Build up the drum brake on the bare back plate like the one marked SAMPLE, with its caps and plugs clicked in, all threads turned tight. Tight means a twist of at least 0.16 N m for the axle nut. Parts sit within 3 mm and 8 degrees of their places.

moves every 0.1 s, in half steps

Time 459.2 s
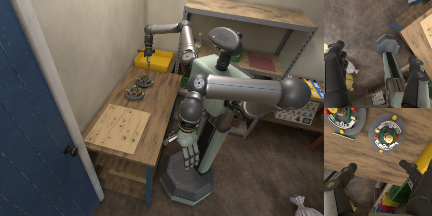C544 R488723619501600502485498599089t500446645i523603629m500553647r477602629e555630597 L534662351500600499448501585126t500576645i523426647m500426647r477426647e610588358

hold
hold
hold
hold
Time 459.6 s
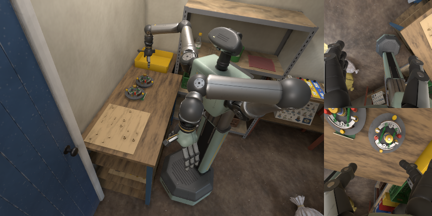C544 R488723619501600502485498599089t500446645i523603629m500553647r477602629e555630597 L534662351500600499448501585126t500576645i523426647m500426647r477426647e610588358

hold
hold
hold
hold
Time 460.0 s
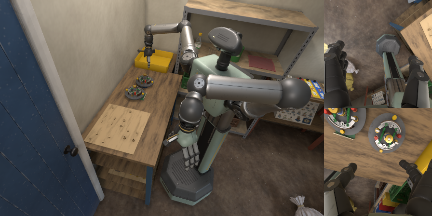C544 R488723619501600502485498599089t500446645i523603629m500553647r477602629e555630597 L534662351500600499448501585126t500576645i523426647m500426647r477426647e610588358

done
